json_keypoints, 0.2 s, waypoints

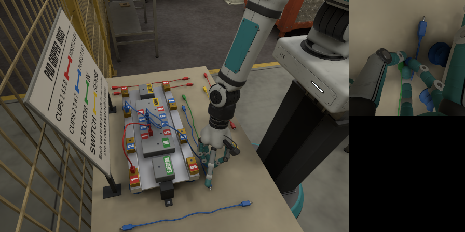R 482 174 35, 13 29 -95, 70 -70 -12, 14, tips 0 -15 147, 113 -37 129, 7 8 146, -12 16 148, -111 -35 131. Base. Camera 698 517 668, -16 -67 -73, -97 23 1
{"arm": {"points": [467.0, 139.6, 148.6, 470.2, 185.7, 36.5, 493.9, 162.0, 32.6], "thumb": [0.0, -14.6, 147.0], "index": [112.7, -36.7, 129.3], "middle": [6.8, 7.7, 145.6], "ring": [-12.1, 15.6, 148.0], "little": [-111.3, -35.2, 130.8]}, "base": [0.0, 0.0, 0.000]}

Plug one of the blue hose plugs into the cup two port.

{"arm": {"points": [467.9, 139.0, 169.3, 473.3, 185.2, 57.6, 495.4, 163.2, 54.0], "thumb": [0.0, -14.7, 147.0], "index": [112.5, -36.7, 129.8], "middle": [1.3, 5.4, 142.2], "ring": [-9.4, 19.2, 148.6], "little": [-108.5, -34.9, 132.5]}, "base": [0.1, -0.2, 0.000]}
